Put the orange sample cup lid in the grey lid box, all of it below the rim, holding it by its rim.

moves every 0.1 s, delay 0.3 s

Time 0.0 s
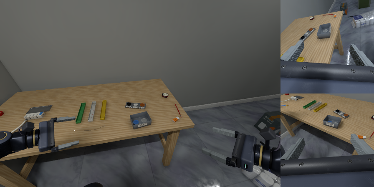C535 R567603319433537564568495574110e583541219 L425612336579532552540537416110e398584230

hold
L504500504499498500500
L510500510496495501494
L518501519493491501500
L524501527491488501494
L528502531490485501500
L530503533489484502496
R501499499 L531504533488484502500e520462527
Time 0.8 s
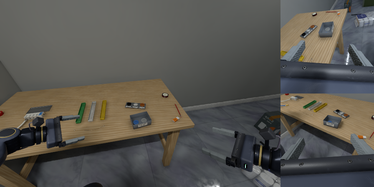C535 R567603319433537564568495574110e583541219 L431612342574537557547531418101e400579232

L531503534488484502495
L531504535489484501500
L532505537489484501494
L532508540489484502500
L533510542490485502494
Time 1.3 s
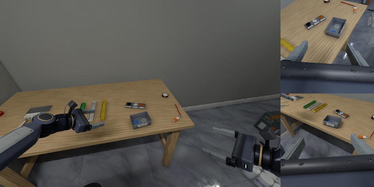C535 R567603319433537564568495574110e583541219 L448614362553553566570515431092e413556250

L534513544491486501500
L533515544492488501494
R500500499 L531516544493490501500
L530517544494491501494
L530519545495492501500
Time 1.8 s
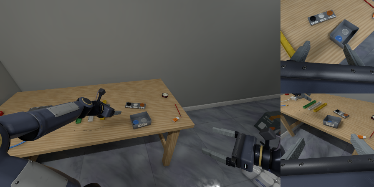C535 R567603319433537564568495573110e583541218 L464621384535567566586506449074e434542278

L529521545497493500494
L528522545497494500500
L527523545497495500495
L526522544497496501500
L526523544497496501496
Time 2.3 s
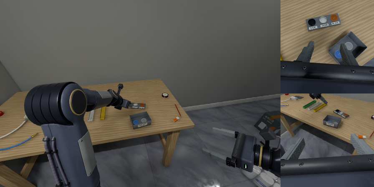C535 R567603319433537564568495573110e582541218 L478631405526573564591503460062e454543300

L528524544497495501500
L527524543497494500500
L527525541497494500500
L526526538496493501500
L523524531496494501500
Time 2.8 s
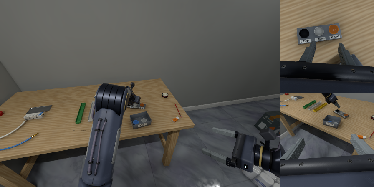C535 R567603319433537564568495573110e582541218 L493645430519578560595501469053e481561326

L518517522497496500500
L509508512499497500500
L503502504
L501499500
hold
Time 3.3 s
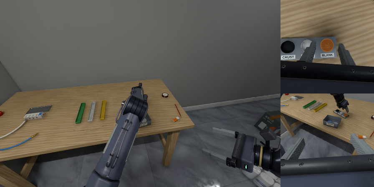C535 R567603318433537564568495574110e582541218 L503656444513582556597500477053e494581337

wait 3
L499498499
hold
hold
L499499499
hold
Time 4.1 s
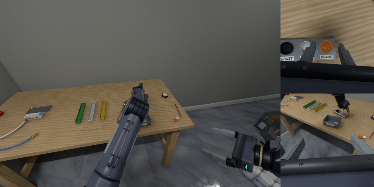C535 R567603319433537564568495574110e582541218 L503656444513581557597500478053e494582337

L499501499
L500508502
L501515505
L501519506
L500519504
L500515502
L500511500
L499505499
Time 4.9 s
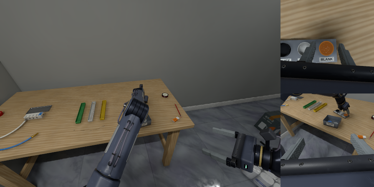C535 R567603319433537564568495574110e582541218 L504661446513582556597500478053e494586339

L499502499
hold
L500499499500500500486
hold
hold
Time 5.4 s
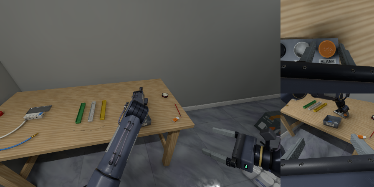C535 R567603319433537564568495574110e582541218 L504667447513581557597500478053e494589341

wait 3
L499499499500500500496
hold
hold
L500497499
L500490499
L500480497
L499467491
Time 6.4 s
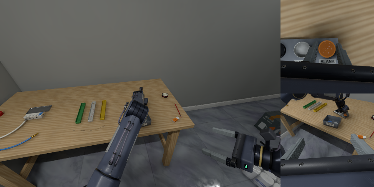C535 R567603319433537564568495574110e582541218 L503667447513582556597500478042e494589341

L498459484
L496465469499498500500
L494477454497496500500
L493492446497495501500
L493501443496495501500e512470464
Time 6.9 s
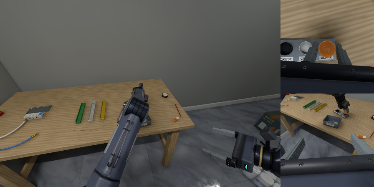C535 R567603319433537564568495574110e582541218 L503655443513581557597500478042e494580336

L493506444496495501500e514477465
L494506448496495501500e515483467
L494504460497496501500e514489474
L496503472498497501500e510493482
L497502485499498500500e506497491
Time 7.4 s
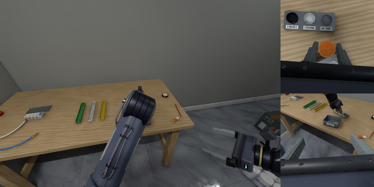C535 R567603319433537564568496574110e582541218 L501650417508584553599500485042e499562318

Le503500497
hold
hold
hold
L498508493
